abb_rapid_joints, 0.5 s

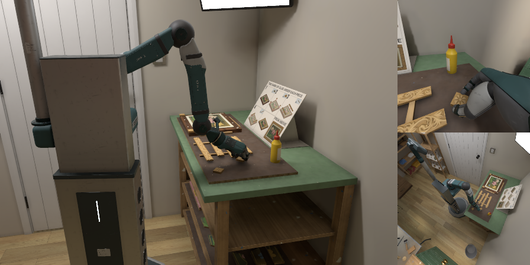R joints 86 53 121 -44 50, 133 -534 38, 49 -32 -81, -56 -83 0, 18, tips 15 23 124, 15 68 126, 7 44 64. Torso joints 691. Base. Camera -1064 -345 562, 95 -1 -32, -1 -100 -1
MoveAbsJ [86.0,53.2,121.1,-43.9,50.2], vmax, fine, tool0;
g_MoveTo 17.6;
Set_thumb [15.2,23.0,124.4];
Set_index [14.6,67.7,125.7];
Set_middle [6.7,43.7,64.4];
Set_torso [691.2];
Set_base [0.0,0.0,0.0];

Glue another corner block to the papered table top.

MoveAbsJ [74.7,50.2,113.6,-33.3,50.2], vmax, fine, tool0;
g_MoveTo 2.4;
Set_thumb [16.2,33.1,122.4];
Set_index [16.6,57.7,122.7];
Set_middle [6.7,44.7,63.4];
Set_base [0.3,0.0,0.0];
